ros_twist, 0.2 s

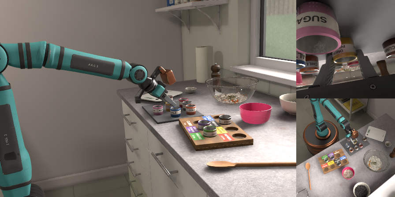R 719 -109 46, 70 -11 -71, 16 99 0, 43. Camera -75 -1156 410, 52 81 -25, 83 -56 -7

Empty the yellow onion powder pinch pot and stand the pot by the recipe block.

twist: {linear: {x: 0.000, y: -0.001, z: 0.075}, angular: {x: 0.00, y: 0.00, z: 0.00}}
gripper: {position: 0.036}
